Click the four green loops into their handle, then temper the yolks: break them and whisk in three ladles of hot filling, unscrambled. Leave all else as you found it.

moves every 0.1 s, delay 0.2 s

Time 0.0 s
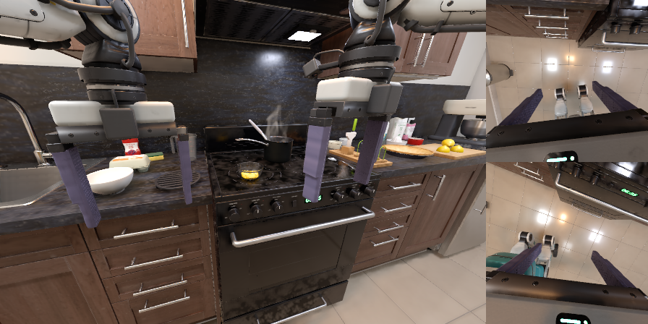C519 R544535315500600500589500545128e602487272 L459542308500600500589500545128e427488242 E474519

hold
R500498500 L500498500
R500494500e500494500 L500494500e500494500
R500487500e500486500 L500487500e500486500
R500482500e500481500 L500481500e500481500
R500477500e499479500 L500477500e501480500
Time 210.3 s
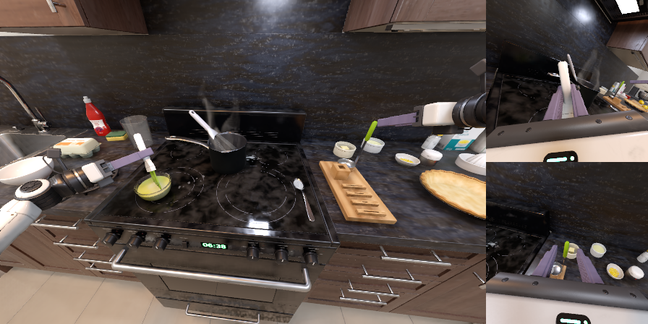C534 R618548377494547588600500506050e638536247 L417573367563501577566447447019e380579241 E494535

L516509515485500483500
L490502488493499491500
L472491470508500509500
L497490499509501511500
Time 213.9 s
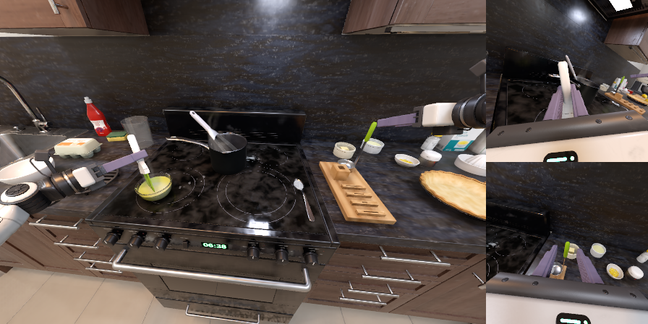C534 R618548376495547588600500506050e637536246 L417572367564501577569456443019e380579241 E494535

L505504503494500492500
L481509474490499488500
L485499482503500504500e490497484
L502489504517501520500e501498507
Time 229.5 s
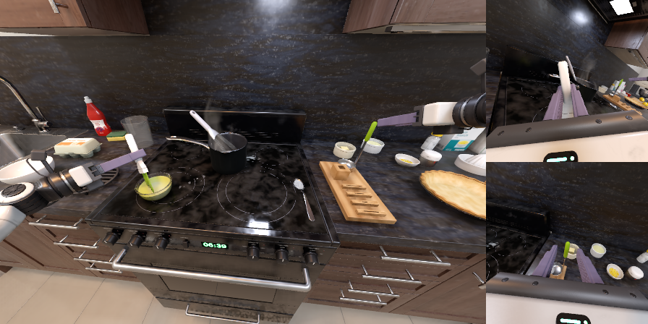C534 R618548376494547588600500506050e637536247 L414569364564500577568452444019e377577237 E494535

L522509525498500497500
L526504530496500495500
L524495528497500496500
L514492516501499502500
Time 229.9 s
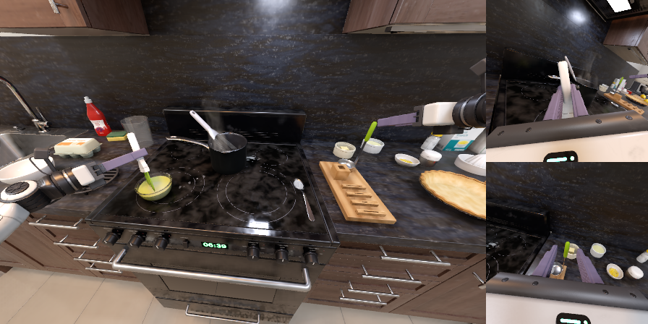C534 R618548376495547588600500506050e637536246 L420571371565500576567453443019e383579246 E494535

L501495502504499506500e498495501
L488503487502500503500e491497486
L479509476499500499500
L475502470501500500500
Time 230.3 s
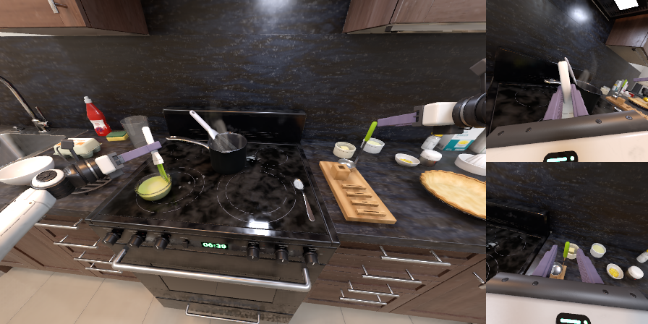C534 R618548376495547588600500506050e637536246 L425569376564500577569456443019e384578250 E494535

L476491471503501503500
L486493483499501499500
L499501497495501494500
L512508513497500496500
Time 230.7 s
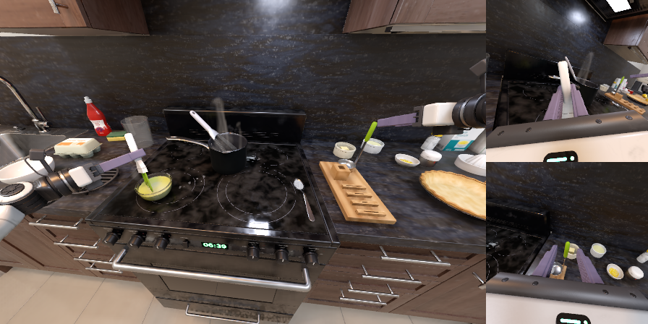C534 R618548376494547588600500506050e637536247 L414569364564500577570458442019e377577237 E494535

L521508525501500501500
L524499530503500504500
L522490527503499503500
L515494516499499499500
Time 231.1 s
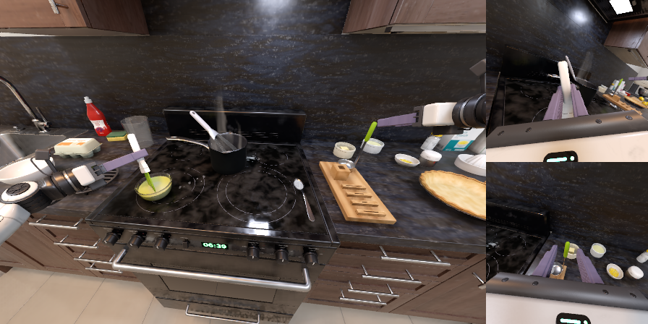C534 R618548376495547588600500506050e637536246 L420571371565500576567454442019e383579247 E494535

L505501505495500495500
L494505493497500497500e495498493
L488506486501500502500e492500485
L491504489e495501489
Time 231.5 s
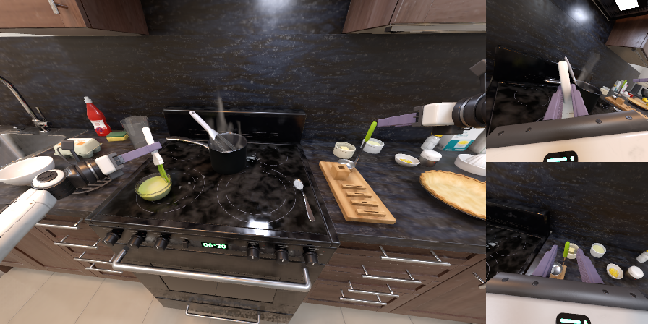C534 R618548376495547588600500506050e637536246 L425570377565500576567452444019e384579251 E494535

L497501497e499501497
L500500500501500500500
L500500500
hold
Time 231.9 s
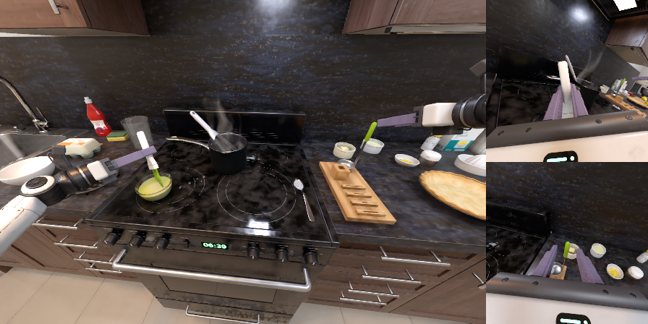C534 R618548376495547588600500506050e637536246 L422571373564501576568454443019e382579246 E494535

hold
hold
hold
hold
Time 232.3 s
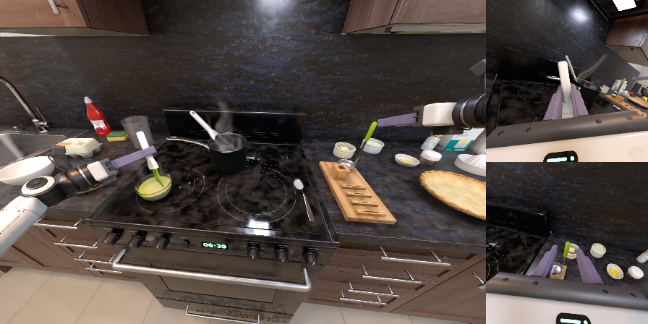C534 R618548376495547588600500506050e637536246 L422571373564500577568454443019e382579246 E494535

hold
hold
hold
hold
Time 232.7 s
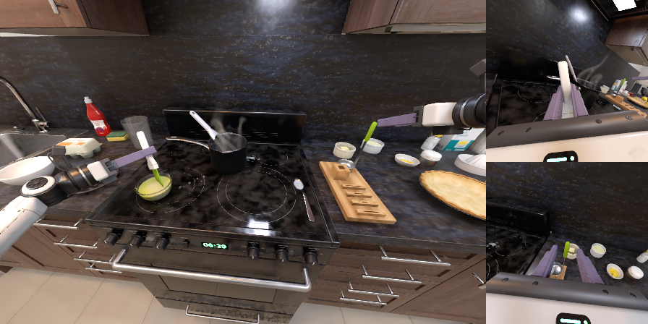C534 R618548376495547588600500506050e637536246 L422571373564500577568454443019e382579246 E494535

hold
hold
hold
hold
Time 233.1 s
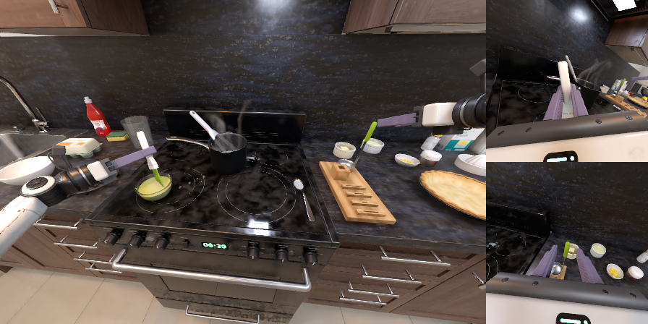C534 R618548376495547588600500506050e637536246 L422571373564500577568454443019e382579246 E494535

hold
hold
hold
hold
